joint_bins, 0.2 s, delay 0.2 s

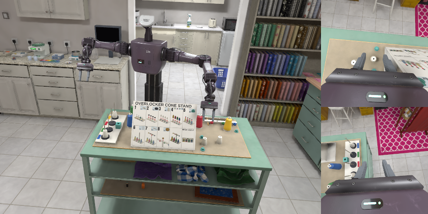R joints 108 64 -92 100 -70 -3 -68, 606 -290 1159, 55 15 -82, 26 -97 0, 46. L joints 96 80 -103 66 -52 3 -86, 561 648 1013, 51 14 -85, 27 -96 1, 51. Torso joints 781. Base. Camera 1969 773 1808, -84 -28 -46, -33 94 4

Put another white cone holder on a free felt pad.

128 128 128 128 127 128 128 107 121 117 101 118 158 137 142 118 127 128 128 128
